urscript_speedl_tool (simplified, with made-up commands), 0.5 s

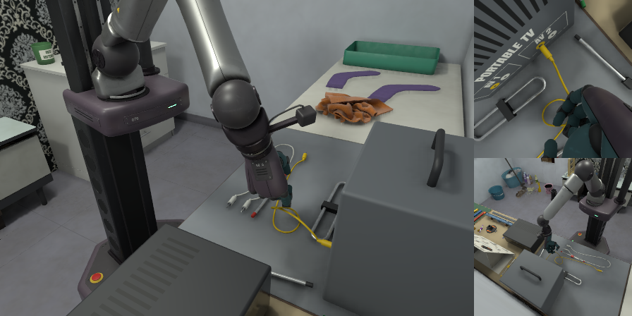R 101 397 568, 42 55 72, 5 78 -63, 9, tips 17 30 106, 18 65 108, 6 44 74, -10 40 66, -21 39 59. Base. Camera 522, -1 52 86, 100 2 0

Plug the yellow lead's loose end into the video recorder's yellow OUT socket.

speedl(in_tool([-0.005, -0.062, 0.123, -0.18, -0.34, -0.59]), a=5)
rq_move(231)
set_thumb([0.000, 0.000, 0.000])
set_index([0.000, 0.000, 0.000])
set_middle([0.000, 0.000, 0.000])
set_ring([0.000, 0.000, 0.000])
set_little([0.000, 0.000, 0.000])
set_base([0.000, 0.000, 0.000])
